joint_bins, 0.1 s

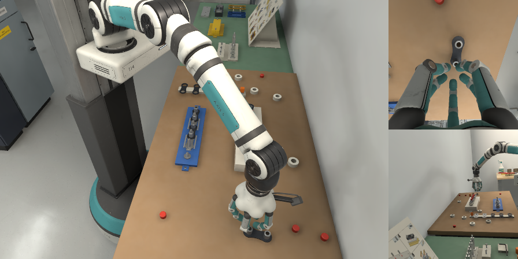R joints 20 69 53 0 58 103, 727 -243 915, 0 0 -100, -54 -84 0, 27, tips 0 -22 147, 21 -7 147, 13 17 147, -13 17 147, -21 -7 146. Torso joints 793. Base. Camera 805 -648 1620, -39 61 -69, 85 53 0

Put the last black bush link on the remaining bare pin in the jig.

128 131 122 128 131 133 45 128 128 128 128 128 128 128 128 128 128 128 128 128 128 128 128 128 128 128
